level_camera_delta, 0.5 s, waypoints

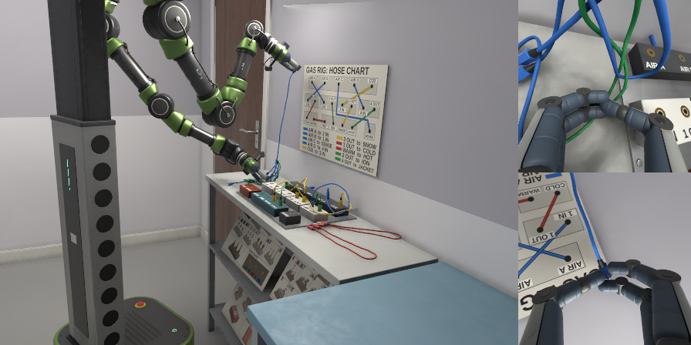R 153 -18 1710, 64 49 60, -52 -29 80, 0, tips 0 -8 131, 12 12 131, -12 -2 127. L 64 470 1681, 73 68 2, 25 -24 -94, 0, tips 0 3 128, 12 -4 130, -12 -3 129. Base. Camera 1334, 1 24 97, 100 -3 0

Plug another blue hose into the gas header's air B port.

R490493495526500467501t500517487i500478484m500493494 L499501500500500500501t500495497i500503498m500503499 B500500500
